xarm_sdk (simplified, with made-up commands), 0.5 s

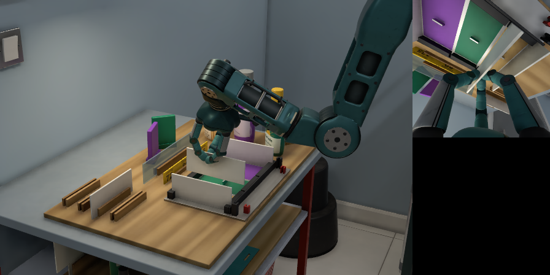R 410 -179 967, 21 -19 -96, 52 85 -5, 0, tips 0 -11 152, 6 3 152, -6 3 150. Base. Camera 489 1038 1519, -6 -92 -38, -100 6 0
arm.set_servo_cartesian([409.9, -179.4, 966.8, -177.0, 16.0, 149.5])
arm.set_gripper_position(0)
arm.move_thumb(0.0, -11.4, 152.2)
arm.move_index(5.9, 3.4, 151.8)
arm.move_middle(-5.7, 3.3, 149.7)
base.move(0.0, 0.0, 0.0)

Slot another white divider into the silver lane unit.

arm.set_servo_cartesian([410.8, -179.8, 958.9, -176.8, 16.4, 149.6])
arm.set_gripper_position(55)
arm.move_thumb(0.0, 9.5, 139.4)
arm.move_index(-12.2, -8.6, 138.7)
arm.move_middle(13.2, -8.7, 134.7)
